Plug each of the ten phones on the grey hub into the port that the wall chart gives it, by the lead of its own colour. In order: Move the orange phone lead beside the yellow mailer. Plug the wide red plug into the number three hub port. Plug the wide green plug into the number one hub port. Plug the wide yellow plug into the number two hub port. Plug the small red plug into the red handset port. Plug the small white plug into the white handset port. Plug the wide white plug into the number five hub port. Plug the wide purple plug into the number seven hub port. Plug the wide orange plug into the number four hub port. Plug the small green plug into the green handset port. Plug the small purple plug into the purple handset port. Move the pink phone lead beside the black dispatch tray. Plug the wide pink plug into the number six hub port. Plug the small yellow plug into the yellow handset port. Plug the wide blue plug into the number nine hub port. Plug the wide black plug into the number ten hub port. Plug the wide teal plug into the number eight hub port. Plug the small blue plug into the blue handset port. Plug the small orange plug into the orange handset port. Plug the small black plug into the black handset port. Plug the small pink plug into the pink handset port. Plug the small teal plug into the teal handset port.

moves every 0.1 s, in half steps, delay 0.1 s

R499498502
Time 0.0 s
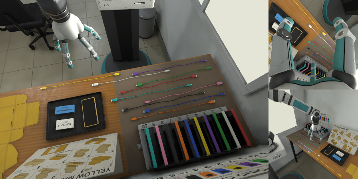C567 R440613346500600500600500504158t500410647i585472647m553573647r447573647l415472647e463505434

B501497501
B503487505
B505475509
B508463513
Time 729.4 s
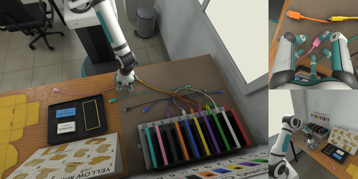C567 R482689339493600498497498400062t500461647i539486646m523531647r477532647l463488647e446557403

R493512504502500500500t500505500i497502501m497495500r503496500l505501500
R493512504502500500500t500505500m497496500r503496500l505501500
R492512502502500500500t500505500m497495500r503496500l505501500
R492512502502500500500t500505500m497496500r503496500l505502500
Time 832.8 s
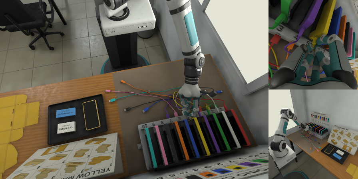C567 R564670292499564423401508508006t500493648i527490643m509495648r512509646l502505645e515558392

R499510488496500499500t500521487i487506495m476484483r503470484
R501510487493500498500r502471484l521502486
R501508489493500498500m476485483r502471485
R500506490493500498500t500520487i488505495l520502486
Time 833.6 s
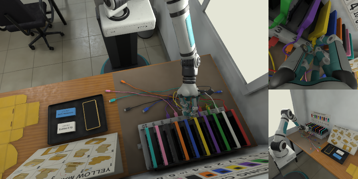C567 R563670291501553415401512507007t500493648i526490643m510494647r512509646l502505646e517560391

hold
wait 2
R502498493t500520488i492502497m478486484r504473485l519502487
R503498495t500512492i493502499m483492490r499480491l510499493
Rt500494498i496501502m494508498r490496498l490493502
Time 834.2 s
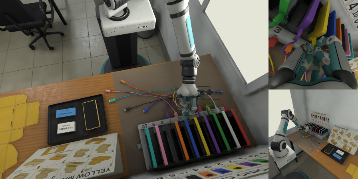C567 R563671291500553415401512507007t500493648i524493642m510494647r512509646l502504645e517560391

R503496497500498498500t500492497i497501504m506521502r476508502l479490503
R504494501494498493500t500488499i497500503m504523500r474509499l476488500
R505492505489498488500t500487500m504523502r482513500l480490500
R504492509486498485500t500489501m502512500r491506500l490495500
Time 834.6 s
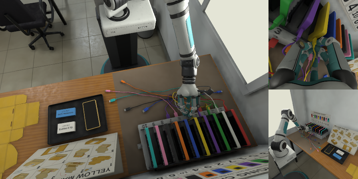C567 R564670290503550413401515506016t500483646i523494647m512510647r492514646l485496647e517560391

R505492511486498485500t500492500i498498500
R505492511486498485500t500498500i498497500
R504494509486500487500t500502500
R501496506492500492500
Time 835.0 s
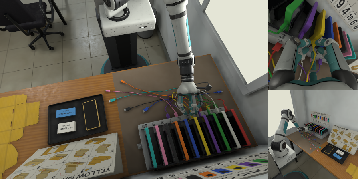C567 R566668292509540409404527502031t500475646i521493647m513518647r487519647l479493647e518561392

Ri500501500
hold
hold
R495498505
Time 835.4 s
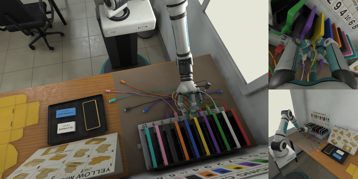C567 R566668292510538408404529502029t500477647i521493647m513518647r487519647l479493647e518561392

R493498506
R491496506
R493498506
R495498505
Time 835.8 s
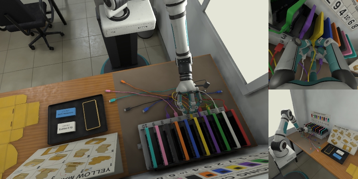C567 R565668293510538408404529502029t500477647i521493647m513518647r487519647l479493647e518560392

hold
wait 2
Rt500503500i496501500m497497500r502497500l504502500
Rt500505500i495502500m497496500r503495500l505502500
Ri495502500m497496500l506502500
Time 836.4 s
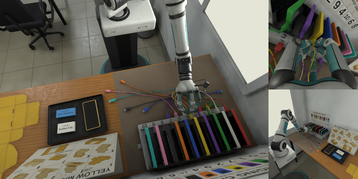C567 R565668294510538408404529502027t500479647i520494647m512517647r488518647l480493647e518560392

Rt500505500i494502499m497495499r503495499l506502499
Rt500505500i494502499m497495499r504495499l506502499
Rt500505500i494502500m497496500l506502500
Rt500505500i495501500m497496500r503496500
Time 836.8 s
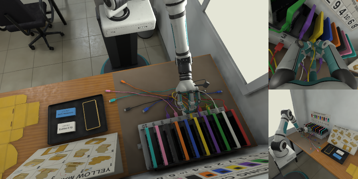C567 R565668294510538408404529502012t500485647i513496647m508511646r492511646l487496647e518560392

Rt500500499i500499500m497496500r503496500l505502500
Rt500499500m497495500r503496500l506502500
Rm496495499r503495499l508503501
Rm495494501r504494501l508503500
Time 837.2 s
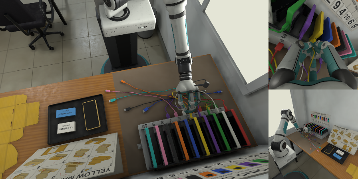C567 R565668294510538408404529502009t500485647i513495647m507508648r493509648l491496649e518560392

Rm494493501r505493501l509504499
Rm494492499r506492499l508504497
Rm493493497r507491497
Rt500504498i496502498m494495496r506492495
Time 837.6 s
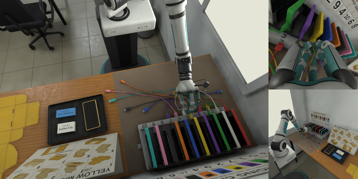C567 R565668294510538408404529502007t500485647i514494647m506505651r494508652l494496650e518560392

Rt500507496i491504495m491491493r509488492l511506494
Rt500510495i487506492m488487490r512484489l515508491
Ri486506492r511484489l516509491
Rr510485490
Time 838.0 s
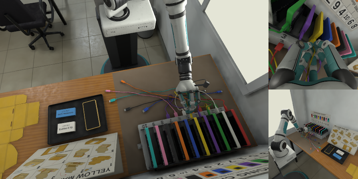C567 R565668294510537408404529502002t500487646i515494648m508502650r497506650l497495649e518560392

hold
hold
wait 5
R498502500t500510494i483506490m484487489r511483488l517510489
R498504499t500511494i482507490r512482488
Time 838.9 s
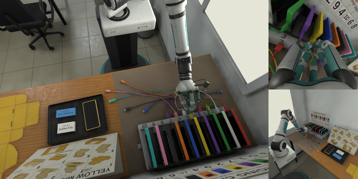C567 R565668294510537408404529502002t500487646i515494648m507502650r497506650l497495649e518560392

R496506499i482507489m484486488
R495508497
Rl518510489
hold
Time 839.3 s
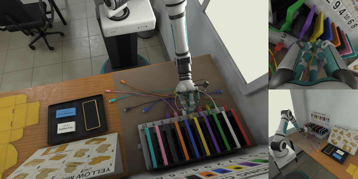C567 R565669294510537408404529501002t500487646i515494647m507502650r497505650l497495650e518561392

hold
R497506497496500499500
R498508499491500498500
R500508498489500499500
R498506499489500499500
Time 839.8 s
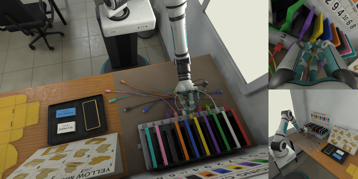C567 R565669294510533406405530500002t500487646i515494647m507502650r497505650l497495649e519562391

R497506497487500497500
R500506498489500497500
R500504498494500499500
hold
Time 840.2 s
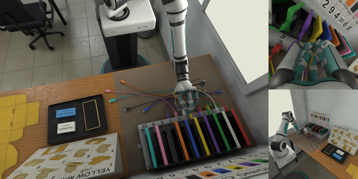C567 R565670294511523403405532497002t500487646i515494647m507502650r497505650l497495649e522566389

hold
R499500496t500512493i480507488m483485487r513481486l519511487
R499500494m482484486r513480486l520511487
R500500492t500513492i479508487r514480485l521511486
R500500490
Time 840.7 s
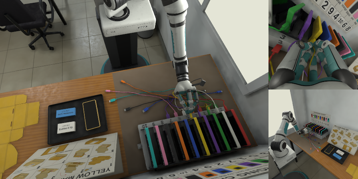C567 R565670294511522403405531497001t500487646i514494647m507502650r497505650l497495649e522567389

R499500488
R499502488
hold
R500502490
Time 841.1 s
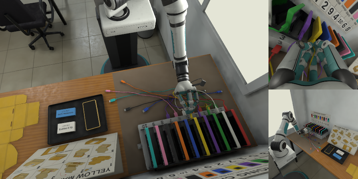C567 R565669293511522403405531497002t500487646i514494647m507502650r498505650l497495649e522567389

hold
Rr513480485
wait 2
R500502490
R501502487
hold
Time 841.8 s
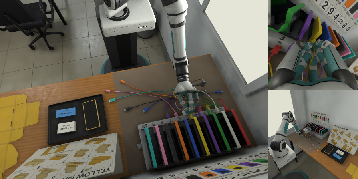C567 R565670293511522403405531497001t500487646i514494647m507502650r498505650l497495649e522567388

hold
hold
R500500492t500510494i483506489m485486488r511483488l517510489
R499500496t500498498i496502495m496501495r501497495l500504497
R498500499t500485500i511497498m508517498r488514498l480497498
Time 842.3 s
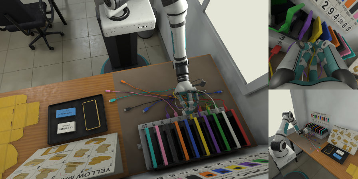C567 R565670293511522403405531497002t500487646i514494647m508502650r498505650l497495649e522567388

Rt500482501i516496500m513523498r485519498l473495498
R499498502t500482502i518495501m514525501r485520499l473495498
R498496507t500491501i511497502m508515500r490513499
R496496509t500497500i504499500l492498499
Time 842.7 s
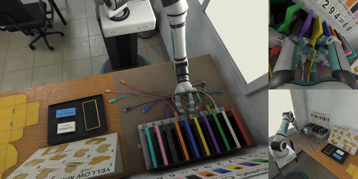C567 R565670293511523403405531497047t500468647i530490646m519525648r483524648l472491646e522567389

R496496509l497499500
R497496511
R495494514
R494488518504500499500
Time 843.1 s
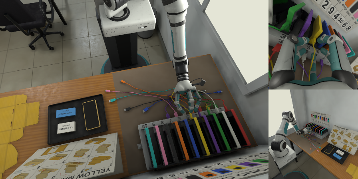C567 R565670295511523403405531497049t500467647i531490646m519526647r481526647l469490646e522566389

R495482520508500500500
R493474520513500503500
R493466522517500504500
R492454525522502505500
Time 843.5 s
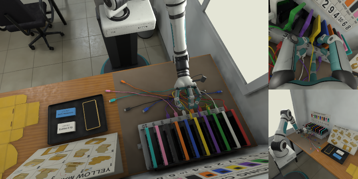C567 R564666299510530405405530499049t500467647i531490646m519526647r481526647l469490646e520561393

R492446527524502504500
R492440527526500506500
R494442524526500506500
R496460516517500502500
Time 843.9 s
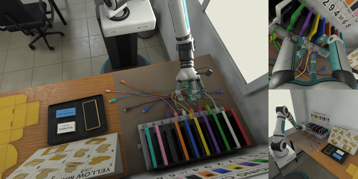C567 R562654305508549413403525505049t500467647i531490646m519526647r481526647l469490646e508546405

hold
hold
hold
hold
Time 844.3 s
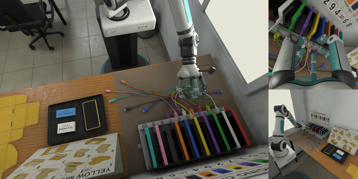C567 R563652306508552415403525506049t500467647i531490646m519526647r481526647l469490646e506545406

R499488502e502492500
R499472502e502476500
R498456500e500462500
R496448501e497456503
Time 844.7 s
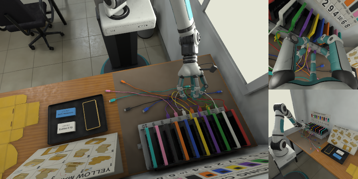C567 R563647306508551415403525506049t500467647i531490646m519526647r481526647l469490646e506540406

R496448501e497456503
R497454503e500458500
R499458502e504460499
R499458502e504460499
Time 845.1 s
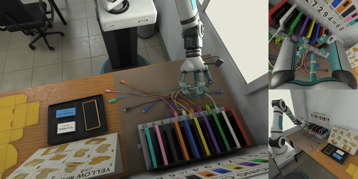C567 R562638306508551415403525506049t500467647i531490646m519526647r481526647l469490646e505532407

R498464500e505462497
R496480501e507474494
hold
R499498502
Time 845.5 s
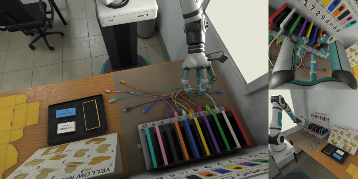C567 R562632306508552415403525506049t500467647i531490646m519526647r481526647l469490646e507524406

hold
hold
hold
B500497500
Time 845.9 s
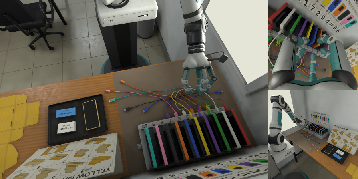C567 R563632306508552415403525506049t500467647i531490646m519526647r481526647l469490646e506525406

B500489500
B500477500
B500466500
B500456500
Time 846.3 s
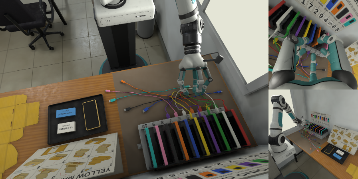C567 R557632304508551415403525506049t500467647i531490646m519526647r481526647l469490646e502524405

B500448499
B500442499
B500438500
B500435500
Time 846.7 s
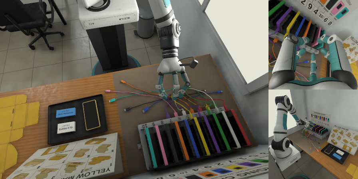C567 R529632299508552415403525506049t500467647i531490646m519526647r481526647l469490646e473524399

B500434499
B500436499
B500440500
B500445500
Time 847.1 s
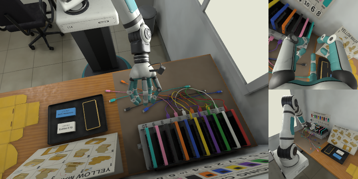C567 R502632293508552415403525506049t500467647i531490646m519526647r481526647l469490646e446525393

B500452500
B499462500
B499472500
B500483499
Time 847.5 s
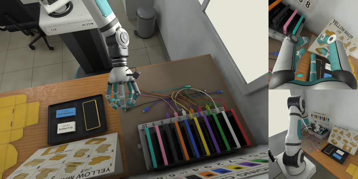C567 R484632290508552415403525506049t500467647i531490646m519526647r481526647l469490646e429525390

R500498502
hold
hold
hold
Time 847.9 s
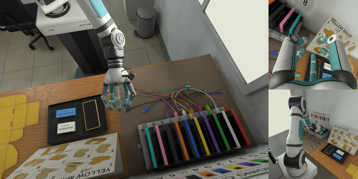C567 R483632289508552415403525506049t500467647i531490646m519526647r481526647l469490646e427525390

hold
hold
hold
hold
R510510506505510495500t500498500i502499500m501502499r499502499l498499500
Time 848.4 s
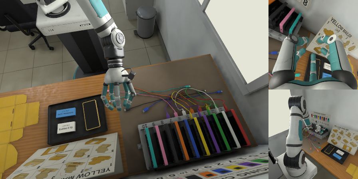C567 R483632289508552415403525507049t500467647i531490646m519526647r481526647l469490646e427524390

R524524513510520491500t500494500i505498500m503504499r497505499l495498500
R540538519518532487500t500491500i508497500m505507500r495507500l492497500
R549550523524544482500t500490500i510497500m506509500r493509500l490497500
R553556524530548478500
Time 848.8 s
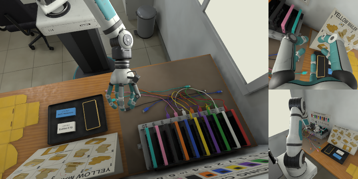C567 R489639292496560420409531527061t500461647i536488646m523531646r478531646l464488646e437531387

R553558522535550475500m503504500r497504500
R550558521538550472500
R547560517542550469500
R544562512545550466500
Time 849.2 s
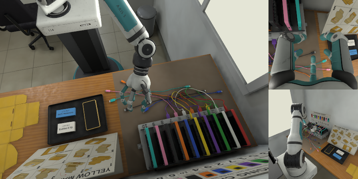C567 R501653297483580443433534566073t500456647i542486646m526536646r474536646l458486646e447543381

R543564508549550463500
R541564506553548462500
R536562505552544460500
R532556503547536464500
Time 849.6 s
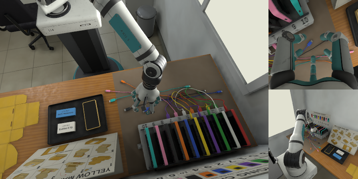C567 R511668300493598481471516594073t500456647i542486646m526536646r474536646l458486646e449557369

R527550502537528468500
R521540503524518480500
R516530504510508489500
R509516504503502495500
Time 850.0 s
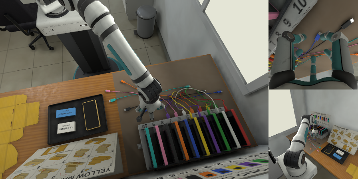C567 R518678301510599504490497599073t500456647i542486646m526536646r474536646l458486646e449568363

R501504504
R496498501
hold
hold
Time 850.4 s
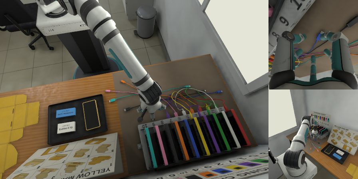C567 R519680301511599505490496599073t500456647i542486646m526536646r474536646l458486646e450568363

hold
R496508507500490500500
R493516512500482500500
R493518512500480500500
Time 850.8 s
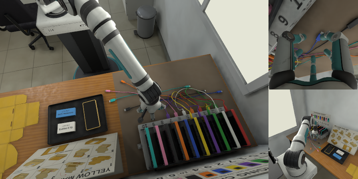C567 R519682302511599506483496599073t500456647i542486646m526536646r474536646l458486646e450569362

R494514510500482500500
R494512508500486500500
R496510507500488500500
R495514505
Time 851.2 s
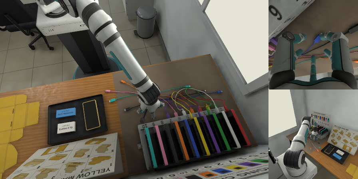C567 R518685303510599507473496596073t500456647i542486646m526536646r474536646l458486646e450570362

R497518503
R498518500
R498516500
Ri501499501
